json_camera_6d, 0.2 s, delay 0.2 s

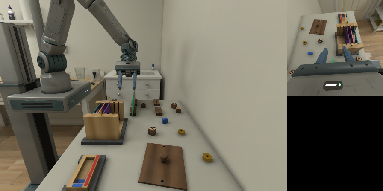R -71 -40 605, -1 89 -45, -100 -1 -1, 50. Base. Camera 316, 1 -95 -32
{"arm": {"position": [-0.071, -0.040, 0.605], "rotation": [0.014, -0.451, -0.892, -1.000, -0.011, -0.010], "gripper": 0.050}, "base": [0.000, 0.000, 0.000]}

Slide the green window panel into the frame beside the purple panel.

{"arm": {"position": [-0.053, -0.025, 0.647], "rotation": [0.013, -0.450, -0.893, -1.000, -0.011, -0.010], "gripper": 0.050}, "base": [0.000, 0.000, -0.001]}
